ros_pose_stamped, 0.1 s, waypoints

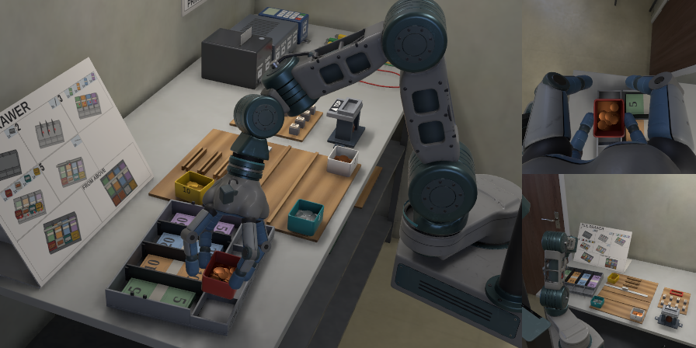R 337 465 122, -10 48 -87, 90 -32 -29, 82, tips 0 -50 158, 50 0 157, 0 51 157, -51 0 157. Camera -261 1213 909, 49 -69 -53, -80 -60 4
pose: {position: {x: 0.3366, y: 0.4648, z: 0.1218}, orientation: {x: -0.808, y: -0.532, z: -0.092, w: 0.237}}
gripper: {position: 0.0821}
thumb: {thumb_x: 0.0000, thumb_y: -0.0503, thumb_z: 0.1576}
index: {index_x: 0.0504, index_y: 0.0000, index_z: 0.1573}
middle: {middle_x: 0.0000, middle_y: 0.0508, middle_z: 0.1572}
ring: {ring_x: -0.0506, ring_y: 0.0000, ring_z: 0.1573}

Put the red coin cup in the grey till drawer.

pose: {position: {x: 0.3367, y: 0.4791, z: 0.1150}, orientation: {x: -0.808, y: -0.533, z: -0.098, w: 0.233}}
gripper: {position: 0.0666}
thumb: {thumb_x: 0.0000, thumb_y: -0.0505, thumb_z: 0.1577}
index: {index_x: 0.0507, index_y: 0.0000, index_z: 0.1580}
middle: {middle_x: 0.0000, middle_y: 0.0383, middle_z: 0.1552}
ring: {ring_x: -0.0378, ring_y: 0.0000, ring_z: 0.1553}
